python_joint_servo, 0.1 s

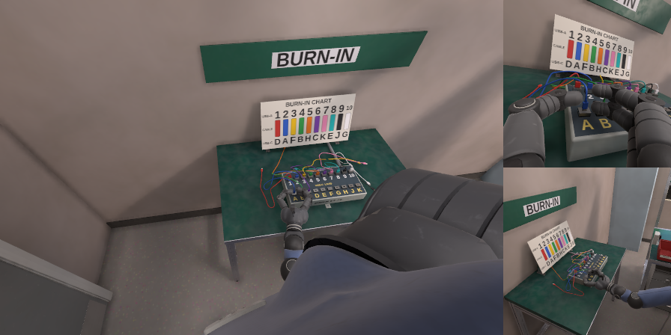R joints -30 2 6 107 39 5 93, 484 -542 91, 73 -68 -4, -67 -73 15, 13, tips 0 -19 158, 15 16 160, -15 18 160. Torso joints 941. Base. Head -35 50. Camera 115 -49 953, 53 -37 -77, -57 -82 0
arm.servo_j([-0.531, 0.042, 0.096, 1.874, 0.680, 0.085, 1.621])
arm.gripper.move(0.013)
arm.move_thumb(0.000, -0.019, 0.158)
arm.move_index(0.015, 0.016, 0.160)
arm.move_middle(-0.015, 0.018, 0.160)
torso.move(0.941)
base.move(0.000, 0.000, 0.000)
head.move(-0.610, 0.874)

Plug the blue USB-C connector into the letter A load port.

arm.servo_j([-0.593, 0.116, 0.124, 2.017, 0.543, -0.217, 1.685])
arm.gripper.move(0.014)
arm.move_index(0.015, 0.017, 0.160)
arm.move_middle(-0.015, 0.017, 0.160)
head.move(-0.607, 0.873)
